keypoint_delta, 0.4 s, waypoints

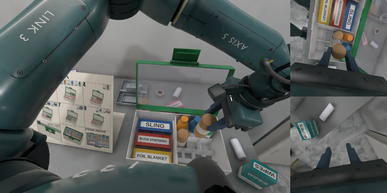R 470 381 192, 0 100 0, 51 0 86, 43. L 185 333 220, -23 96 17, 12 -14 98, 39. Base. Head 21 47. Camera 553, 0 73 68, 100 0 0

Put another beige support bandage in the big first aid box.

R500500500 L499568500500500496501499505 B500500500
